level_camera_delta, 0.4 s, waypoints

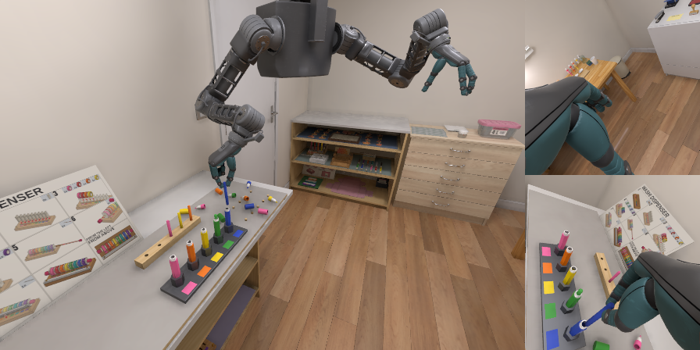R -130 358 685, 1 100 -1, -92 0 -39, 0, tips 15 36 124, 16 56 126, 7 44 67, -10 41 59. L 603 93 831, 0 100 0, -56 0 83, 96, tips 15 12 123, 21 -106 124, 4 -106 125, -13 -107 122. Base. Camera 570, -1 43 90, 100 1 0

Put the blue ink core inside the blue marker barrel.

R502507500498500502501t501506498i501495498m500500500r500500499 L500500500 B500500500
